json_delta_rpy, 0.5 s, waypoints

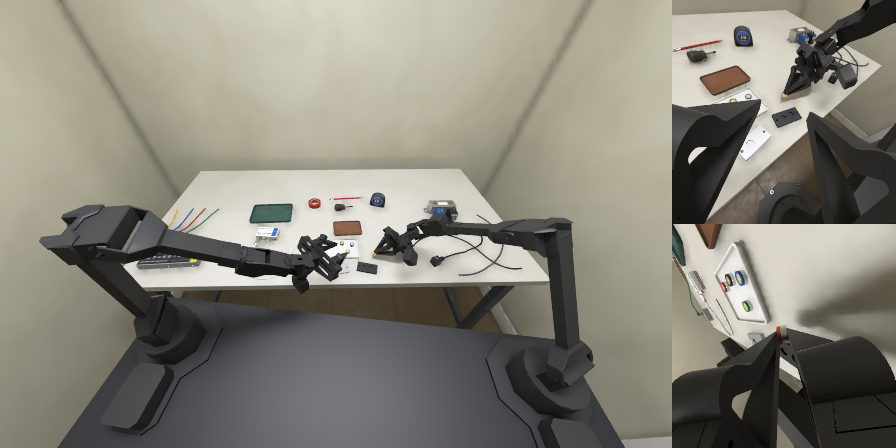R 439 -89 837, -8 74 -67, 5 -67 -75, 8. L 310 47 984, 68 -57 -47, -66 -75 -5, 45. Camera -125 9 1511, 72 8 -69, 11 -99 0

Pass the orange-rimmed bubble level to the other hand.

{"right": {"position": {"x": 0.7, "y": -2.3, "z": -15.6}, "rotation": {"roll": -0.6, "pitch": -0.4, "yaw": -1.1}, "grip": 0.06}}
